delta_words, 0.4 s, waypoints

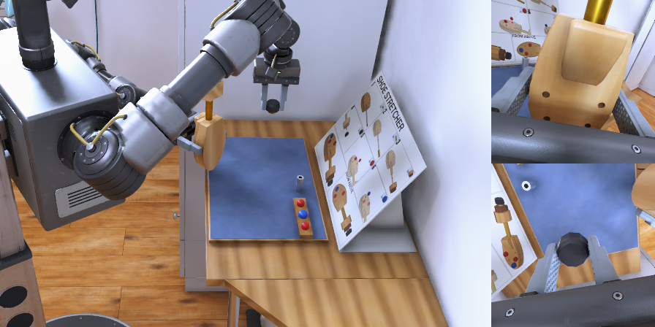R 119 826 1322, 0 100 0, -100 0 -3, 34. L -35 934 1297, 78 0 -63, -63 -1 -78, 87. Base. Camera 1057, 4 61 79, 100 -6 0

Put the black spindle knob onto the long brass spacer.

R left 66 up 87 near 9 ccw 44 close 33 L up 1 tipaway 0 close 10 B500500500
